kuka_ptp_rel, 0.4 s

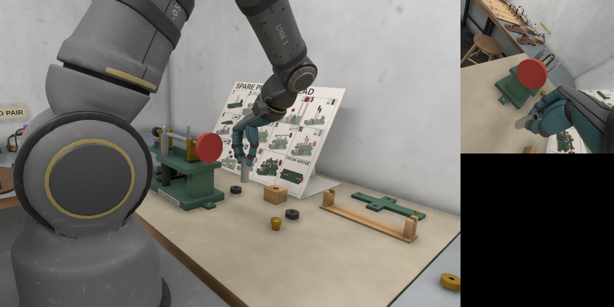R joints 9 19 23 106 36 54 -100, 430 176 935, 0 -1 -100, -1 100 -1, 10, tips 13 28 105, 17 52 106, 3 49 106. Torso joints 511. Base. Camera -16 -294 1117, 63 73 -25, 76 -64 3

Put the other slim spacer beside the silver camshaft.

PTP_REL {A1 -10.93, A2 2.15, A3 1.44, A4 -14.06, A5 -6.37, A6 2.93, A7 18.29}
GRIP(0.0)
